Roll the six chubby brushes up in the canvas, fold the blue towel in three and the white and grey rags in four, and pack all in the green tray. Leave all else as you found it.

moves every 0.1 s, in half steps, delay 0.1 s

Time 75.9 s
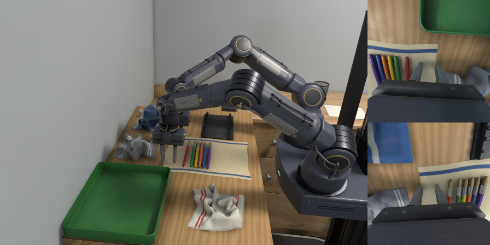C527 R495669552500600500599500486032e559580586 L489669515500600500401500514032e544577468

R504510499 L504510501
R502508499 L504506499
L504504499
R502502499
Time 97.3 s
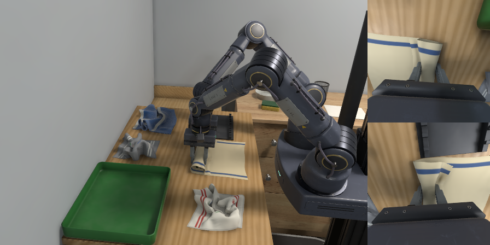C527 R522669545500600500599500486030e570565587 L517669514500600500401500514035e556562467

L502498499
R502500499500500500497 L502498499500500500497
hold
R502500499500500500497 L502498499500500500497
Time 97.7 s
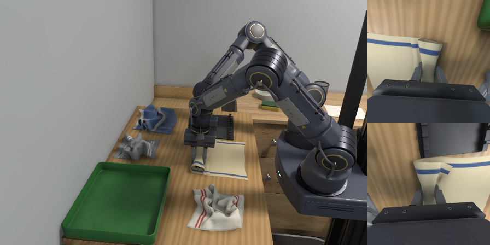C527 R522669545500600500599500486027e570566587 L517669514500600500401500514030e556562467

hold
R502498499500498500500 L502498499500500500497
hold
L502500499500498500497
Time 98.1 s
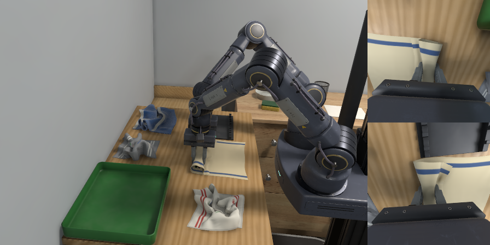C527 R522669544500600500599500486027e570566587 L517669514500600500401500515027e556562467

hold
R500500500 L500500500500500500500
L498498501
R500498500
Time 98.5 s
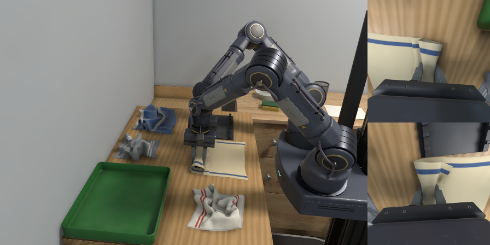C527 R521669545500600500599500486027e570566587 L517669514500600500401500514027e556562467

hold
hold
R502498499501500502500 L500498500501500504500
R502498499500500506500 L500498500502500506500
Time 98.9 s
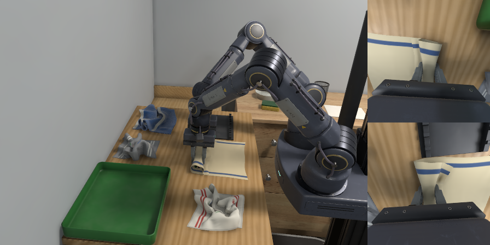C527 R521669545500600500599500486027e570566587 L517669514499600500401499514027e556562467

R499496498501500512500 L499496498501500512500
R499494498503498518500 L498496499503500518500
R499494498504498522500 L498494499504500522500
R498494499502500524500 L498492499502500524500
